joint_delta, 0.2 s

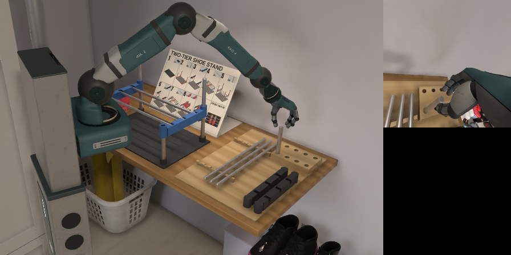R joints 15 47 87 10 11, 715 -151 163, 4 11 -99, 92 -40 -1, 30, tips 15 24 124, 24 69 125, 6 70 125. Torso joints 698. Base. Camera -290 -1240 929, 43 76 -48, 88 -48 2

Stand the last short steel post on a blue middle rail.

R500519499481500500t500500500i500501500m500500500 B500500500
